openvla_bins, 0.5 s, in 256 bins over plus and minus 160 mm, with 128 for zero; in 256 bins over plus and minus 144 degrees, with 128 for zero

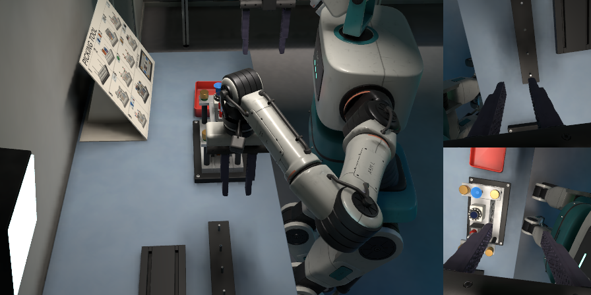R 105 -250 1327, -1 76 65, 100 -3 5, 80. L 32 87 1128, -2 76 65, -100 3 -6, 38. Base. Camera 981, 2 -76 -65

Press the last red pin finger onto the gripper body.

done
